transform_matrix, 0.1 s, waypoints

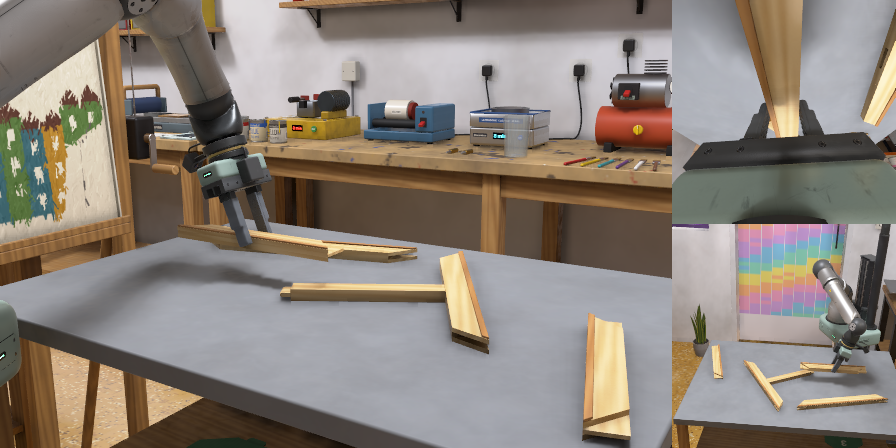R 363 475 73, 32 -16 -93, 45 89 1, 40. Camera 630 -633 340, -12 97 -22, 99 12 -2
matrix: -0.832 0.452 0.323 0.363 0.424 0.892 -0.156 0.475 -0.359 0.007 -0.933 0.073; gripper: 0.040

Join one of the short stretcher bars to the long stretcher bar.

matrix: -0.865 0.380 0.327 0.391 0.354 0.925 -0.139 0.428 -0.356 -0.005 -0.935 0.077; gripper: 0.030
